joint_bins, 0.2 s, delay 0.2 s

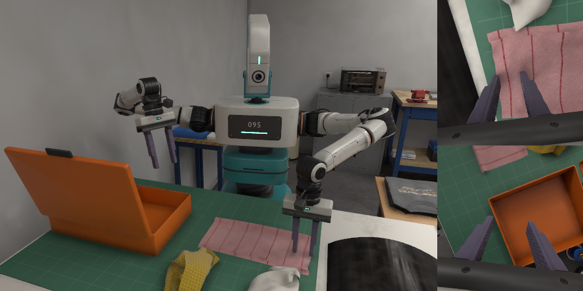R joints 137 73 -106 118 -62 94 -4, 370 -284 203, 16 21 -97, 78 -62 -1, 60. L joints 109 32 -118 87 -71 75 38, 515 183 20, -1 0 -100, -18 -98 0, 36. Torso joints 404. Base. Camera 1317 96 629, -92 -19 -34, -19 98 -1

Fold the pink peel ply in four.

128 128 128 128 128 128 128 119 127 128 128 128 128 127 128 72 128 128 128 128
